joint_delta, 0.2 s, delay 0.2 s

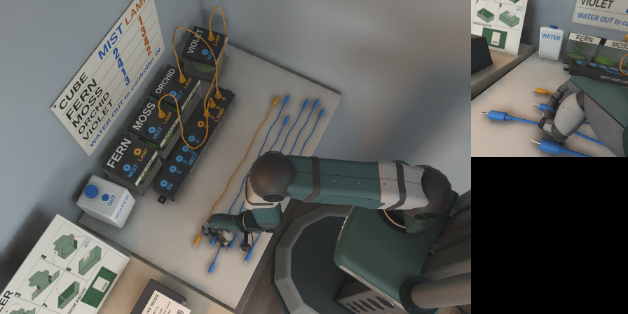R joints -33 72 119 -58 45, 439 283 -3, 3 53 -85, 100 -3 1, 1, tips 19 34 106, 19 55 108, 7 44 68. Torso joints 725. Base. Camera 253 469 1361, 19 -31 -93, -83 -56 2

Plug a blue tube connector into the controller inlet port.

R501459532506492499t501515492i503486491m500500496 B500500500
